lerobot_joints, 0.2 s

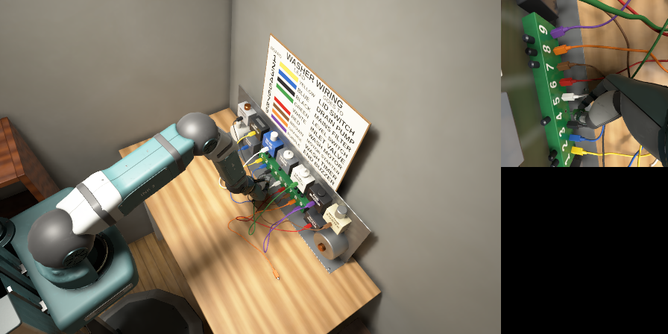R joints -1 74 90 -21 150, 704 15 70, 90 31 -31, -18 -40 -90, 0, tips 15 35 124, 16 55 126, 7 45 63. Torso joints 860. Base. Camera 110 -425 1134, 44 40 -80, 73 -68 7
{"j1.pos": -1.0, "j2.pos": 73.6, "j3.pos": 89.9, "j4.pos": -21.0, "j5.pos": 150.4, "grip.pos": 0, "thumb_x.pos": 15.5, "thumb_y.pos": 34.9, "thumb_z.pos": 123.7, "index_x.pos": 16.1, "index_y.pos": 55.4, "index_z.pos": 125.6, "middle_x.pos": 6.7, "middle_y.pos": 44.8, "middle_z.pos": 62.9, "t1.pos": 859.6, "forward.pos": 0.0, "left.pos": 0.0, "turn_left.pos": 0.0}

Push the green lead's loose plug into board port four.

{"j1.pos": -0.8, "j2.pos": 74.1, "j3.pos": 88.9, "j4.pos": -20.6, "j5.pos": 150.3, "grip.pos": 0, "thumb_x.pos": 17.7, "thumb_y.pos": 59.2, "thumb_z.pos": 113.8, "index_x.pos": 21.1, "index_y.pos": 29.7, "index_z.pos": 113.4, "middle_x.pos": 6.7, "middle_y.pos": 44.4, "middle_z.pos": 63.3, "t1.pos": 859.6, "forward.pos": 0.3, "left.pos": 0.0, "turn_left.pos": 0.0}
